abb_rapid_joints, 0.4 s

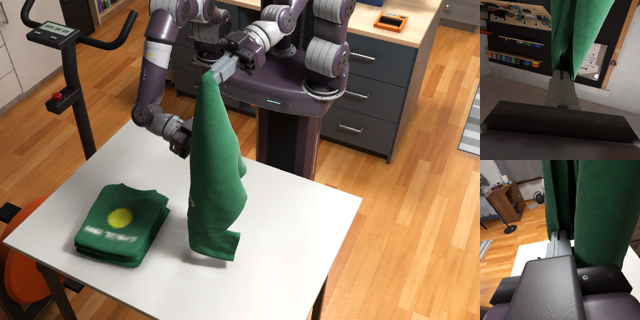R joints -8 40 15 90 -90 -74 37, 501 89 1102, 3 97 -22, 100 -3 0, 2. L joints -9 -3 -6 126 -21 -16 19, 529 92 1348, 94 -25 -22, 26 97 0, 3. Torso joints 747. Base. Camera 1300 578 1984, -63 -35 -69, -47 88 -1
T_ROB_R: MoveAbsJ [-8.0,40.0,15.1,89.5,-89.9,-74.0,36.7], vmax, fine, tool0;
T_ROB_R: g_MoveTo 1.9;
T_ROB_L: MoveAbsJ [-9.1,-2.7,-5.9,125.9,-21.1,-15.9,19.1], vmax, fine, tool0;
T_ROB_L: g_MoveTo 2.6;
Set_torso [746.5];
Set_base [0.0,0.0,0.0];

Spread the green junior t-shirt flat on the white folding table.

T_ROB_R: MoveAbsJ [-7.9,39.2,15.9,88.9,-90.1,-74.1,37.2], vmax, fine, tool0;
T_ROB_R: g_MoveTo 0.0;
T_ROB_L: MoveAbsJ [-9.1,-2.7,-6.0,125.6,-21.6,-15.5,19.7], vmax, fine, tool0;
T_ROB_L: g_MoveTo 1.4;
Set_torso [785.2];
